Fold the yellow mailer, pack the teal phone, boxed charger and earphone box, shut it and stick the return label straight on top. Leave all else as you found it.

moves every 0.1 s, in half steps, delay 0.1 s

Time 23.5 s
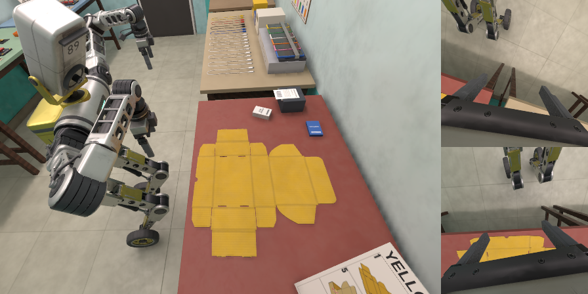C550 R431638369500600500484500599110e421595298 L405630497500600500484500599110e341592524

hold
R500494500 L500494500
R500482500e500482500 L500482500e500482500
R500464500e500464500 L500464500e500464500
R500452500e500454500 L500452500e500454500
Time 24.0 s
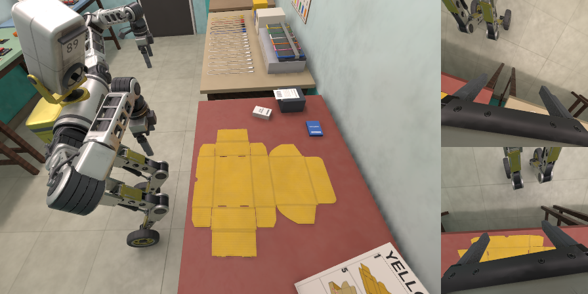C550 R431635369500600500484500599110e421593298 L405627497500600500484500599110e341591524

R500448500e500454500 L500448500e500452497
R500454500e500456500 L500454500e500454497
R500460500e500458500 L500460500e500458500
R500468500e502462499 L500468500e500464503
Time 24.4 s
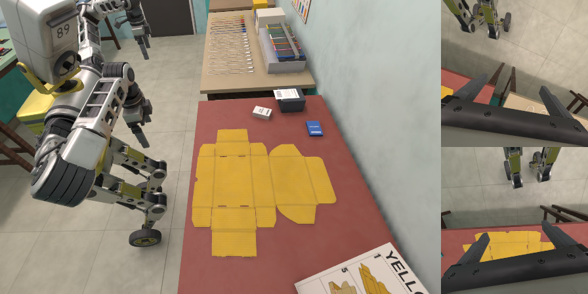C550 R431625369500600500484500599110e421584299 L405617497500600500484500599110e341581524

R500482500e502474499 L500482500e501478504
hold
hold
hold
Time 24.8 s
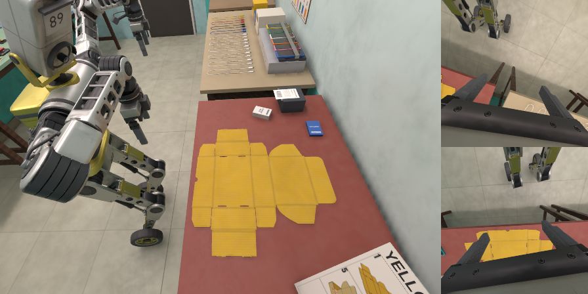C550 R431622369500600500484500599110e421578298 L405614497500600500484500599110e341576524

hold
hold
L500500500 B507500493
R500500500 B521500479
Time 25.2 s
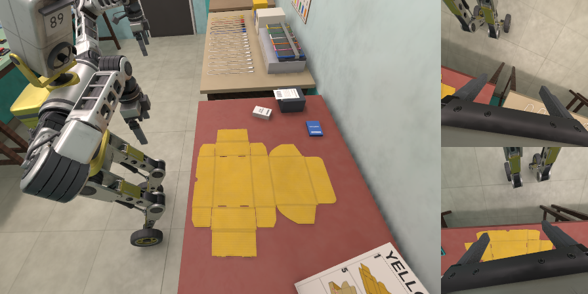C550 R431622369500600500484500599110e421578298 L405613497500600500484500599110e341576524

B537499463
L509502498 B548498452
R503502498 B552497449
B548498452
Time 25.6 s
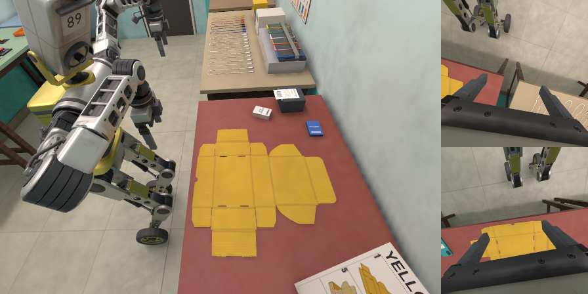C550 R445622360500600500498500600110e426578292 L437613491500600500498500600110e377575526

B538499462
B522499477
hold
R496498501 L494498502
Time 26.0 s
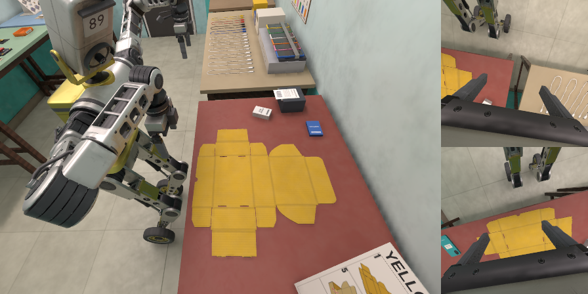C550 R453622354499600500506500600110e428578288 L456614485499600500505500600110e397575525

R497498502
hold
hold
hold
